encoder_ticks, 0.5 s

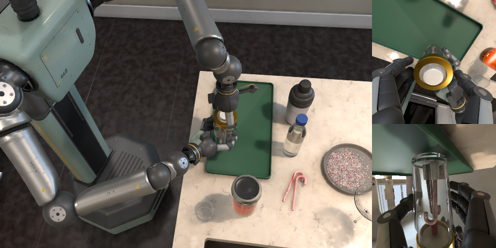R joints 45 33 -58 92 -33 3 -41, 615 62 80, 32 88 -34, -94 34 0, 66, tips 0 -46 145, 23 38 147, 0 38 147, -23 37 147. L joints 115 7 -120 72 -72 32 -83, 620 62 169, 0 0 -100, 56 -83 0, 85, tips 0 52 145, 23 -50 146, 0 -50 147, -23 -50 147. Torso joints 792. Camera 823 -532 1160, -27 45 -85, 91 40 -7
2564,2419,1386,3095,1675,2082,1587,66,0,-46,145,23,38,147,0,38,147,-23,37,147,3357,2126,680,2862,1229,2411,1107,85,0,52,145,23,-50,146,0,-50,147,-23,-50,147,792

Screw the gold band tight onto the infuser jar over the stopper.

2564,2419,1386,3094,1675,2082,1587,51,0,-18,140,23,22,145,0,21,145,-23,22,145,3352,2125,688,2854,1217,2406,1798,84,0,52,145,23,-50,146,0,-50,147,-23,-51,147,793
